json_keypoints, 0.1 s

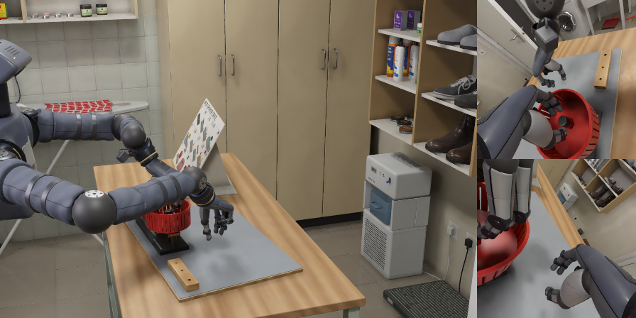R 618 -169 80, 0 0 -100, 71 71 0, 30, tips 15 24 124, 24 69 125, 6 70 125, -10 40 66, -21 39 60. L 496 -78 135, 0 0 -100, -87 50 0, 28, tips 15 -25 124, 24 -68 125, 6 -68 125, -10 -41 66, -21 -39 60. Base. Camera 399 -1708 828, 18 93 -32, 98 -19 -1
{"right": {"points": [617.5, -168.4, 199.7, 599.8, -186.6, 79.7, 635.5, -150.9, 79.7], "thumb": [15.5, 24.1, 124.3], "index": [23.9, 69.4, 125.4], "middle": [6.0, 69.7, 125.2], "ring": [-10.2, 40.4, 66.1], "little": [-21.2, 39.4, 59.8]}, "left": {"points": [495.8, -77.4, 255.2, 474.9, -65.6, 135.2, 516.4, -89.6, 135.2], "thumb": [14.7, -25.3, 124.2], "index": [23.8, -68.3, 125.5], "middle": [6.3, -68.1, 125.1], "ring": [-9.7, -40.7, 65.6], "little": [-21.3, -39.2, 59.6]}, "base": [0.0, 0.0, 0.000]}

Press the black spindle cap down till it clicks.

{"right": {"points": [617.4, -168.4, 199.8, 599.8, -186.4, 79.8, 635.3, -150.8, 79.8], "thumb": [15.8, 24.4, 124.4], "middle": [5.9, 69.2, 125.1], "little": [-20.9, 39.4, 59.9]}, "left": {"points": [496.0, -77.5, 275.0, 475.1, -65.7, 155.0, 516.5, -89.7, 155.0], "thumb": [14.8, -26.0, 124.2], "index": [23.7, -68.3, 125.4], "middle": [6.3, -68.2, 125.1], "ring": [-9.7, -40.8, 65.6], "little": [-20.9, -38.9, 59.7]}}
